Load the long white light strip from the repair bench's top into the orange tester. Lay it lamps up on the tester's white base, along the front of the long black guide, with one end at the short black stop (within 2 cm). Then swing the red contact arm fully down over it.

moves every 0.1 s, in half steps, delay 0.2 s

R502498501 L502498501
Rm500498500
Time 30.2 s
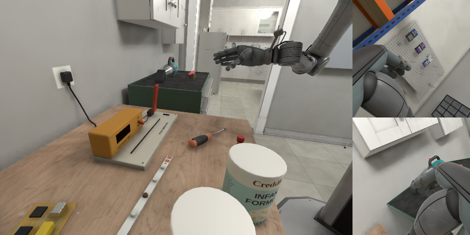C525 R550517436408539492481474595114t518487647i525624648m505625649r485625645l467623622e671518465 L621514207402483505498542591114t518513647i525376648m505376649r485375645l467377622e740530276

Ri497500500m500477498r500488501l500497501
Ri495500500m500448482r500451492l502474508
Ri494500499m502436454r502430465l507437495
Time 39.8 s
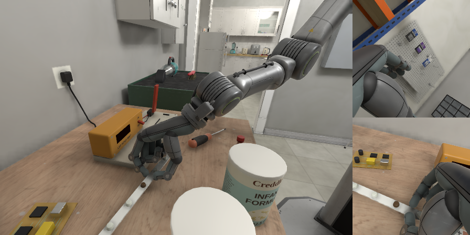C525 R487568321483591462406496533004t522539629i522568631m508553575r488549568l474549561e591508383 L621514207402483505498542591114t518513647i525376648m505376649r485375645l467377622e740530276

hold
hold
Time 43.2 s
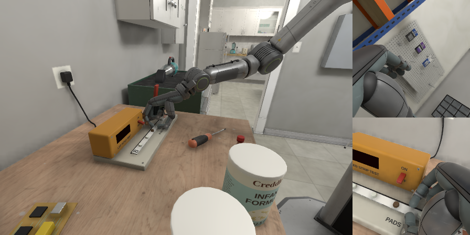C525 R482573384480590461403486518004t521539628i522568631m508554575r488552566l474550560e595512435 L621514208402483505498542591114t518513647i525376648m505376649r485375645l467377622e740530276

Rt500502499i500499499
Rt500499500i500501500
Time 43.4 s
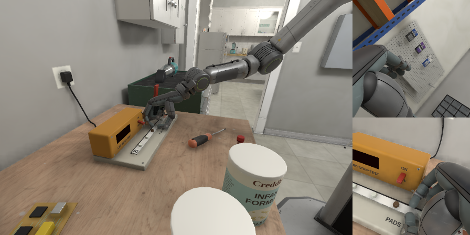C525 R482573384480590461403486518004t521539628i522568631m508554575r488552566l474550560e596512435 L621514208402483505498542591114t518513647i525376648m505376649r485375645l467377622e740530276

hold
Rt500498500i500501500
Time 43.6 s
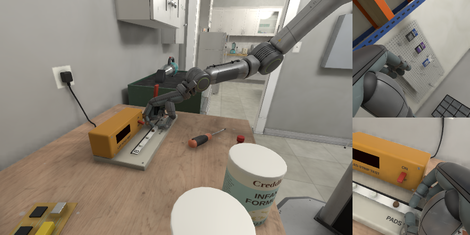C525 R482573384480590461403486518005t522539628i522568631m508554575r488552566l474550560e596512435 L621514208402483505498542591114t518513647i525376648m505376649r485375645l467377622e740530276

Rt500498500i500502500
Rt500496500i500504500
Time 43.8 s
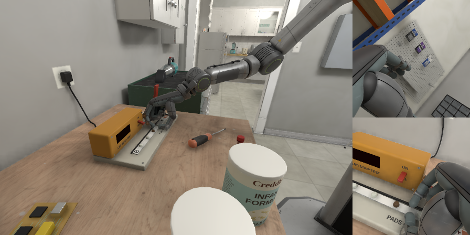C525 R483573384480590461403486518005t522538628i522569631m508554575r488552566l474550560e596512435 L621514208402483505498542591114t518513647i525376648m505376649r485375645l467377622e740530276

Rt499494501i499506500m500499504r500498503l501498502
Rt499494500i499505499m500499507r500499505l500498504
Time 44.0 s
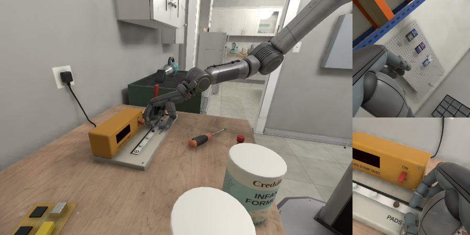C525 R483573384480590461403486518007t522537628i522570631m508554575r488552566l474550560e596512435 L621514208402483505498542591114t518513647i525376648m505376649r485375645l467377622e740530276

Rm500500507r500497508l501498507
Rt499498500m500500507r500499505l500500505
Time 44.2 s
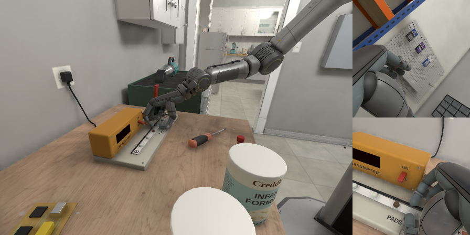C525 R483573384480590461403486518011t521534628i521574631m508553577r488551568l474549561e596512435 L621514208402483505498542591114t518513647i525376648m505376649r485375645l467377622e740530276

R504498501m500499506r500500504l501500503
Rm500499506r500499505l501499505
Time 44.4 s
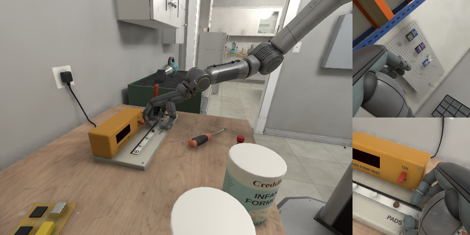C525 R483573384480590461403486518014t521532628i521575630m508553582r488549573l474547566e596512435 L621514208402483505498542591114t518513647i525376648m505376649r485375645l467377622e740530276

R506498500t500503501l501499504
Rt500504501
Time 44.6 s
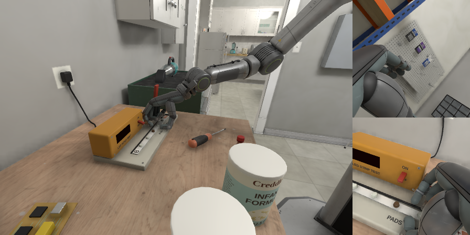C525 R483573384480590461403486518014t521532628i521576630m508552586r488549574l474548567e596512435 L621514208402483505498542591114t518513647i525376648m505376649r485375645l467377622e740530276

R506496499t499500500i500499500
R504494499t500501499i501496499m500500499r500500499l500500499
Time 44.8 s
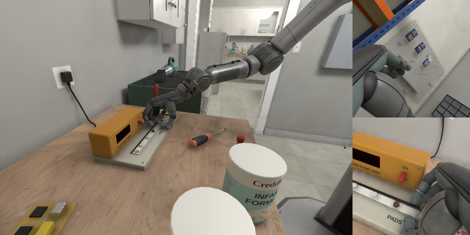C525 R483573384480590461403486518013t521533628i521576630m508552588r488548578l475546571e597513435 L621514208402483505498542591114t518513647i525376648m505376649r485375645l467377622e740530276

R504484499t500503498i501494498m500500496r500500496l500500497
R506470500500502500500t500505498i501494497l501500497
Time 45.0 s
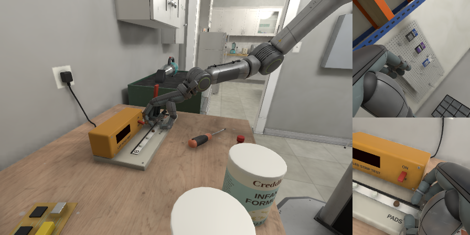C525 R483573384480590461403486518012t521534628i521575630m508552588r488548578l475547571e597513435 L621514208402483505498542591114t518513647i525376648m505376649r485375645l467377622e740530276

R517454502499510502500t500501501i499503501m500500502r500500502l500500501
R530442503495520505500m500500503r500500503
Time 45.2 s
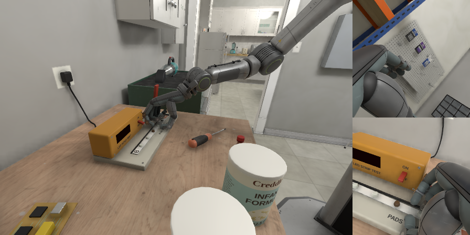C525 R483572384480590461403486518008t521536627i522571628m508552586r488548576l475547569e597513436 L621514208402483505498542591114t518513647i525376648m505376649r485375645l467377622e740530276

R543438506492532508500l500500502
R550438508488540509500t500498500i500503500m500500501
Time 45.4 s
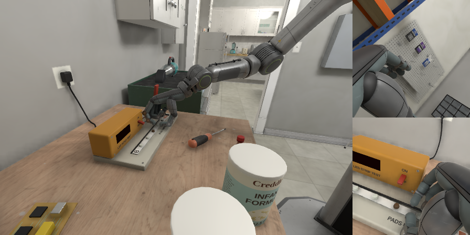C525 R484569384479590461403486520007t521537627i521572629m508551587r488548577l475546569e599513438 L621514208402483505498542591114t518513647i525376648m505376649r485375645l467377622e740530276

R542446512486546512500t500495500i500505500
R534456518486550512500t499492502i499508500
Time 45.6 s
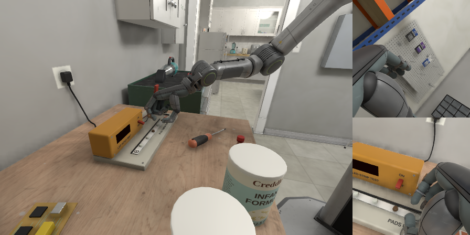C525 R487564384474588461405484529009t521536628i521575630m508552588r488548578l474547570e603515440 L621514208402483506498542591114t518513647i525376648m505376649r485375645l467377622e740530276

R520464522486550512500t499491501i499508500
R512472524486552512500
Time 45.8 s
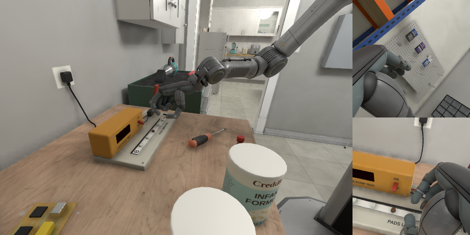C525 R490560385467586462410483540014t521534628i521578630m508551588r488548578l475547570e607517440 L621514208402483505498542591114t518513647i525376648m505376649r485375645l467377622e740530276

R506474525486550512500t500497499
R506476525486550512500t500499499
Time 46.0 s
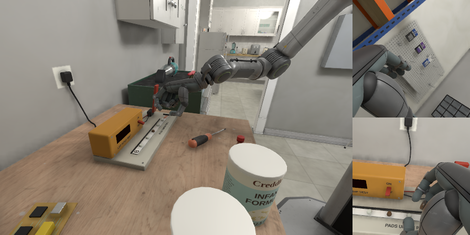C525 R492557387459584464417482553022t520528629i520584630m508551588r488548578l475547570e609519438 L621514208402483505498542591114t518513647i525376648m505376649r485375645l467377622e740530276

R507476527488550511500
R504476526489552513500
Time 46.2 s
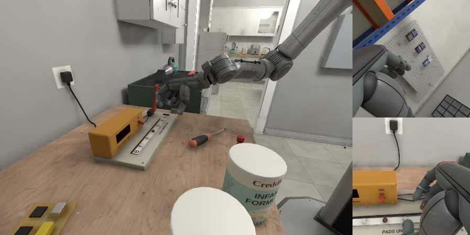C525 R492556389452581467425482564024t520526629i520585630m508551588r488548578l475547570e611520436 L621514208402483505498542591114t518513647i525376648m505376649r485375645l467377622e740530276

R504476526488552511500
R504476524488552511500
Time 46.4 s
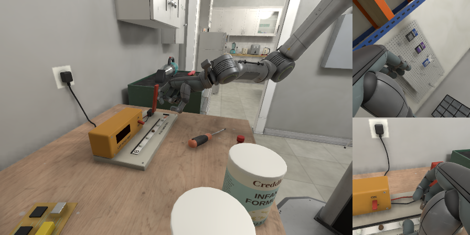C525 R492554391446579471435482574024t520526628i520585630m508551588r488548578l475547570e611521434 L621514208402483505498542591114t518513647i525376648m505376649r485375645l467377622e740530276

R504476524488550511500
R504476524488550511500
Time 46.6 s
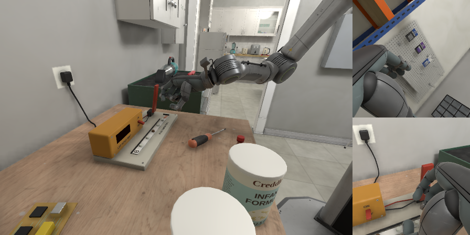C525 R492552394439576476446483583024t520526628i520585630m508551588r488548578l475547570e611522430 L621514208402483505498542591114t518513647i525376648m505376649r485375645l467377622e740530276

R504476524488550511500
R502476524486550512500
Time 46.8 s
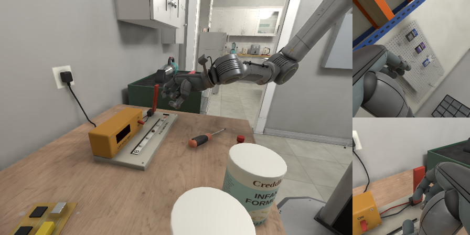C525 R492550396434573482458485589024t520526628i520585630m508551588r488548578l475547570e610522427 L621514208402483505498542591114t518513647i525376648m505376649r485375645l467377622e740530276

R501478527486552512500
R495476530486552512500
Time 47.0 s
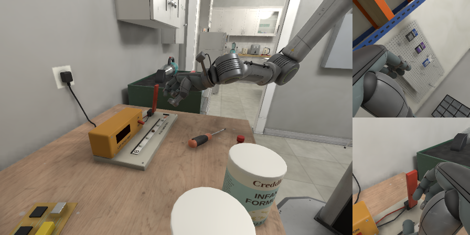C525 R492548398430571488471487595024t520526628i520585630m508551588r488548578l475547570e608522424 L621514208402483505498542591114t518513647i525376648m505376649r485375645l467377622e740530276

R490476535488552511500
R484476541488550511500
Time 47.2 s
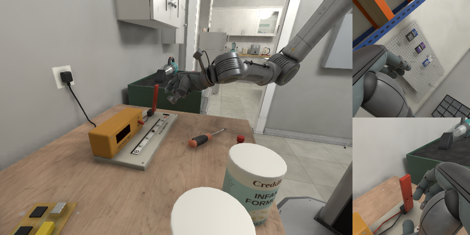C525 R491546400427568495484490598024t520526628i520585630m508551588r488548578l475547570e606521421 L621514208402483505498542591114t518513647i525376648m505376649r485375645l467377622e740530276

R480478544490548511500
R480480544490544509500
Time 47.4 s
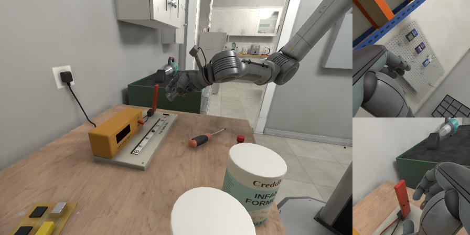C525 R490545403425566503498493600024t520526628i520585630m508551588r488548578l475547570e602519419 L621514208402483505498542591114t518513647i525376648m505376649r485375645l467377622e740530276

R484484535491534506500
R488488526493526506500
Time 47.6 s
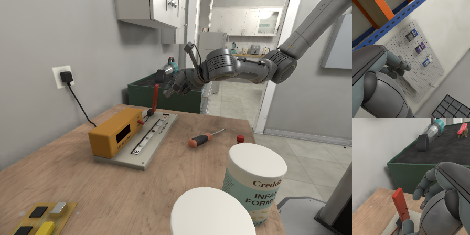C525 R489543407424564511511496599024t520526628i520585630m508551588r488548578l475547570e598517418 L621514208402483505498542591114t518513647i525376648m505376649r485375645l467377622e740530276

R494492516
hold
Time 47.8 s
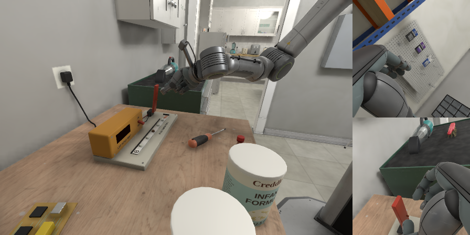C525 R487542410424563517520499598024t520526628i520585630m508551588r488548578l475547570e595515417 L621514208402483505498542591114t518513647i525376648m505376649r485375645l467377622e740530276

hold
hold
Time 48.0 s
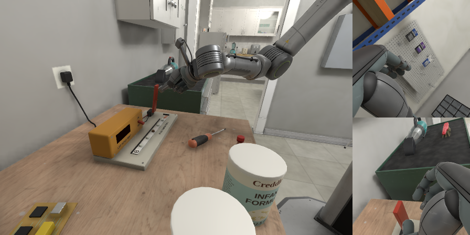C525 R487542412424562519525500597024t520526628i520585630m508551588r488548578l475547570e594514417 L621514208402483505498542591114t518513647i525376648m505376649r485375645l467377622e740530276

hold
hold
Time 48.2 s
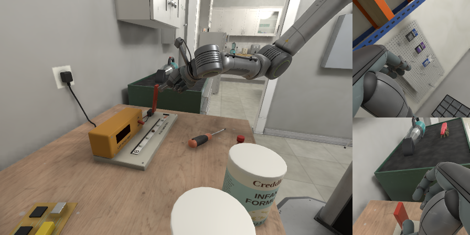C525 R486541412424562520525500597024t520526628i520585630m508551588r488548578l475547570e593514417 L621514208402483505498542591114t518513647i525376648m505376649r485375645l467377622e740530276

hold
R504498499
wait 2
R494500501
R485504506
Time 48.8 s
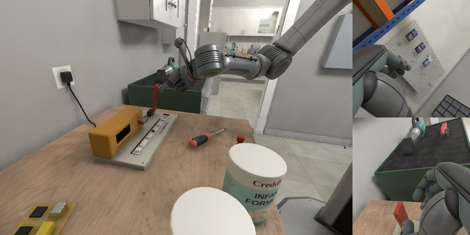C525 R487541412424562520525500597024t520526628i520585630m508551588r488548578l475547570e594514417 L621514208402483505498542591114t518513647i525376648m505376649r485375645l467377622e740530276

R474508511
R469514514
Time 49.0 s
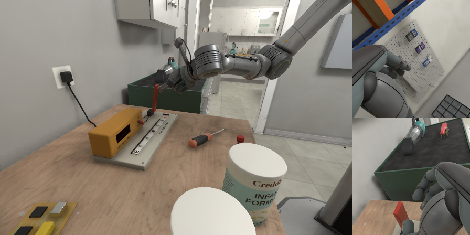C525 R486542412424562520525500597024t520526628i520585630m508551588r488548578l475547570e593513416 L621514208402483505498542591114t518513647i525376648m505376649r485375645l467377622e740530276

R467512515500500498500
R470510512
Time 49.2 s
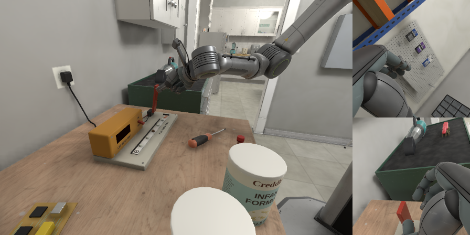C525 R483543413424562520525500597024t520526628i520585630m508551588r488548578l475547570e591512416 L621514208402483505498542591114t518513647i525376648m505376649r485375645l467377622e740530276

hold
hold
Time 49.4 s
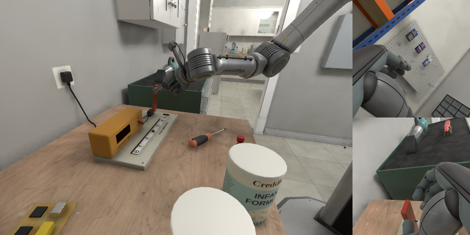C525 R480544414424562520525500597024t520526628i520585630m508551588r488548578l475547570e589511416 L621514208402483505498542591114t518513647i525376648m505376649r485375645l467377622e740530276

hold
Rt500502500i500498500
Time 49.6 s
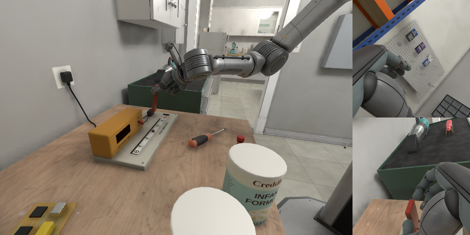C525 R479545414425563520525500597024t520526628i520585630m508551588r488548578l475547570e588510416 L621514208402483505498542591114t518513647i525376648m505376649r485375645l467377622e740530276

Rt500505500i500495500
hold
Ri501495500
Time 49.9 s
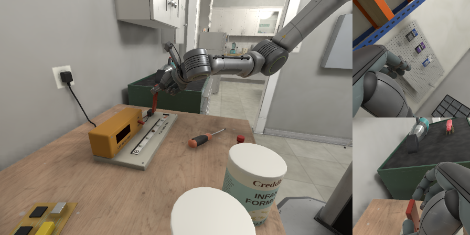C525 R479545414425563520525500597023t520527628i520584630m508551588r488548578l475547570e588510416 L621514208402483505498542591114t518513647i525376648m505376649r485375645l467377622e740530276

Rt501502500i501495500
Ri501495500
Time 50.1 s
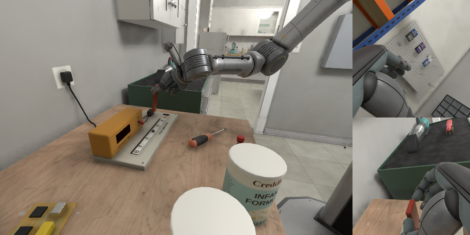C525 R479545414425563520525500597018t520530628i520581630m508551588r488548578l475547570e588510416 L621514208402483505498542591114t518513647i525376648m505376649r485375645l467377622e740530276

R502498501t500497500i500495500
Ri500495500
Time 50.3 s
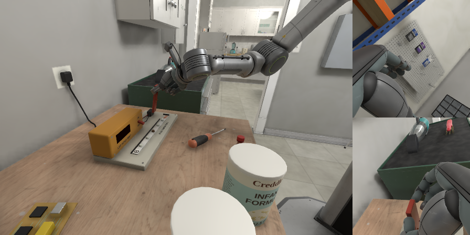C525 R479545414425563520525500597016t520531628i521577630m508551588r488548578l475547570e588510416 L621514208402483505498542591114t518513647i525376648m505376649r485375645l467377622e740530276

Rt500500499i500499500
Rt500504499i500498499m500500499
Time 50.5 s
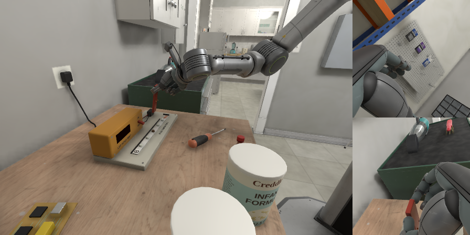C525 R479545414425563520525500597016t520530628i521575630m508551588r488548578l475547570e588510416 L621514208402483505498542591114t518513647i525376648m505376649r485375645l467377622e740530276

Rt501507499i501497498m500500496r500500497l500500497
Rt500507498i501495497l501500497
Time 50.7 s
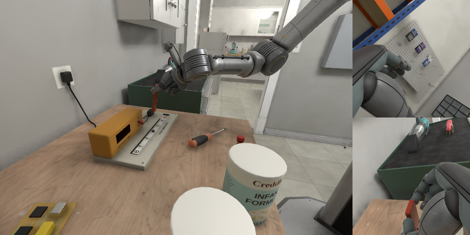C525 R479545415425563520525500597016t520529628i521574630m508551588r488548578l475547570e588510416 L621514208402483505498542591114t518513647i525376648m505376649r485375645l467377622e740530276

Rm500500496r500500496l501501497
R506498500t500506498i501493497m500500496r500500497l501501497
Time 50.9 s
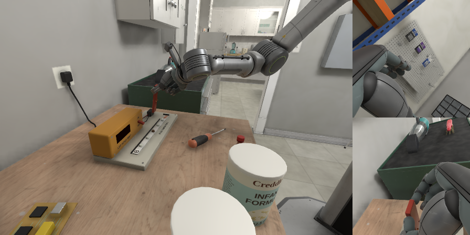C525 R479545414425563520525500597013t521532628i521574630m508552586r488548577l474547569e588510416 L621514208402483505498542591114t518513647i525376648m505376649r485375645l467377622e740530276

R510498499m500500496r500500497
R516500498m500500496r500500497l500501497
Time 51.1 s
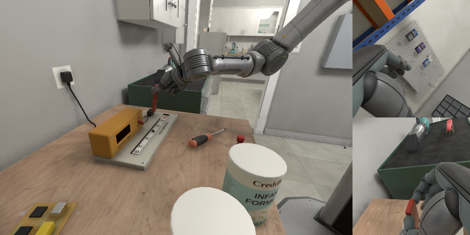C525 R479545414425563520525500597012t521533628i521575629m508552584r489548574l475547567e588510415 L621514207402483505498542591114t518513647i525376648m505376649r485375645l467377622e740530276

R522502497500500498500m500500496r500501497l500501497
R530506495
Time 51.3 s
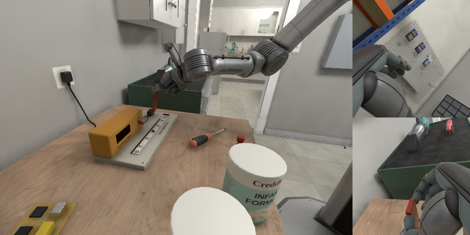C525 R480545414425563520525500597012t521534628i521575630m508552581r489548573l475548565e589511415 L621514208402483505498542591114t518513647i525376648m505376649r485375645l467377622e740530276

R537510493499500496500i501493497m500500497r499501497l500501497
R544516493
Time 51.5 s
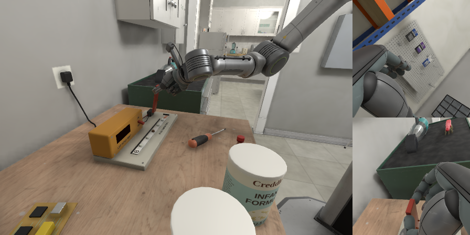C525 R481545414425563520525500597012t520534628i521575630m508552578r489548571l475548563e590511416 L621514208402483505498542591114t518513647i525376648m505376649r485375645l467377622e740530276

R548520492499500496500m500501498r499501497
R549526492499500496500
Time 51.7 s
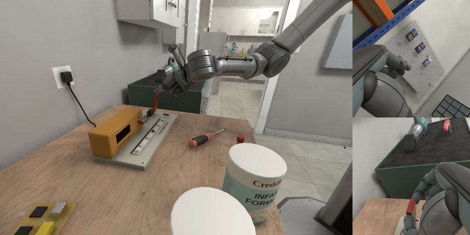C525 R484546413425564519525500597012t520534628i521575630m508552577r488549569l474549562e592513416 L621514208402483505498542591114t518513647i525376648m505376649r485375645l467377622e740530276

R549532492499500494500
R547538490m500501499r500502499
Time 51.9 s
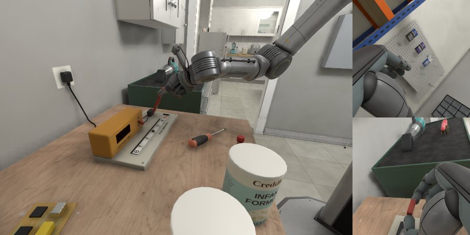C525 R487548412426564519525500597012t521534628i521575630m508552576r488549568l474549561e595515416 L621514207402483505498542591114t518513647i525376648m505376649r485375645l467377622e740530276

R545542491497500495500
R541546492
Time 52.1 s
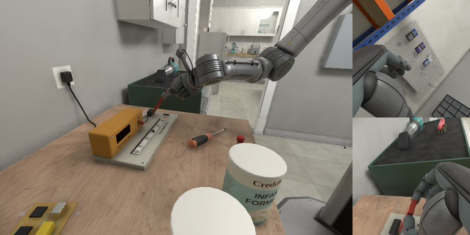C525 R491550411427565519525499597012t521534628i521575630m508553575r488550567l474549561e598517416 L621514207402483505498542591114t518513647i525376648m505376649r485375645l467377622e740530276

R536548495497500495500
R532550496
